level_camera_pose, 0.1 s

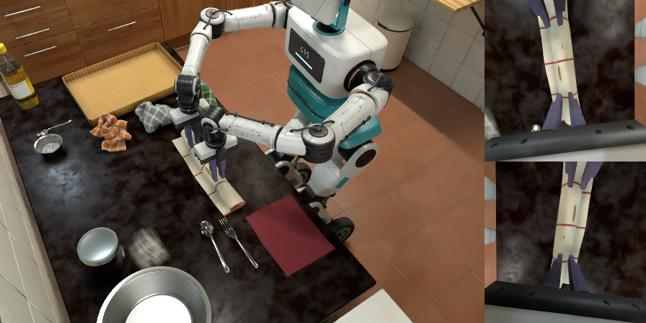R -171 1065 984, 0 100 0, -85 0 -52, 15. L -79 1066 835, 0 100 0, 85 0 52, 16. Base. Camera 1897, 0 77 64, 100 0 0
R457766496500600500415500448015 L480767459500600500585500552016 B500500500

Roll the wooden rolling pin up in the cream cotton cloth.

R460767498 L483767460500600500585500552016
